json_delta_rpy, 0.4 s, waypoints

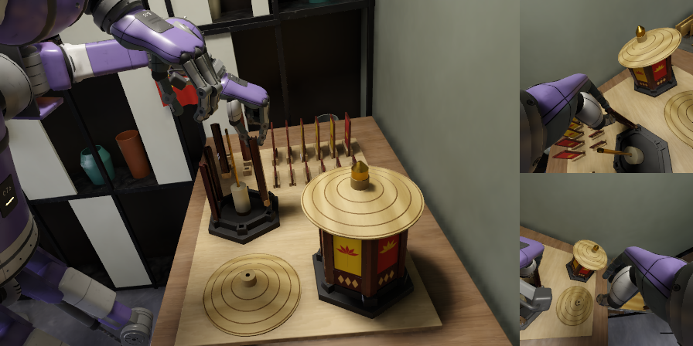R 461 -71 375, -1 0 -100, 94 -34 0, 34, tips 15 22 124, 21 72 125, 4 71 125, -12 72 122. L 529 87 228, 2 -2 -100, -100 0 -2, 1, tips 17 -34 124, 19 -54 126, 6 -45 62, -10 -43 55. Base. Camera 589 -561 564, -8 84 -54, 99 0 -15

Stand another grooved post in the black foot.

{"right": {"position": {"x": -0.3, "y": 0.5, "z": -0.1}, "thumb": {"thumb_x": 0.0, "thumb_y": -0.3, "thumb_z": 0.1}, "index": {"index_x": 0.0, "index_y": 0.1, "index_z": 0.0}, "middle": {"middle_x": 0.0, "middle_y": 0.3, "middle_z": -0.2}, "ring": {"ring_x": 0.0, "ring_y": -0.3, "ring_z": 0.0}}, "left": {"position": {"x": 2.1, "y": -6.4, "z": -18.0}, "rotation": {"roll": 0.1, "pitch": 0.0, "yaw": 2.4}, "grip": 0.00, "thumb": {"thumb_x": 3.5, "thumb_y": -17.2, "thumb_z": -5.5}, "index": {"index_x": 0.4, "index_y": 16.0, "index_z": -7.0}, "middle": {"middle_x": 0.0, "middle_y": 0.0, "middle_z": -0.1}, "ring": {"ring_x": 0.0, "ring_y": 0.4, "ring_z": 0.2}}, "base": {"forward": 0.1, "left": 0.1, "turn_left": 0.0}}
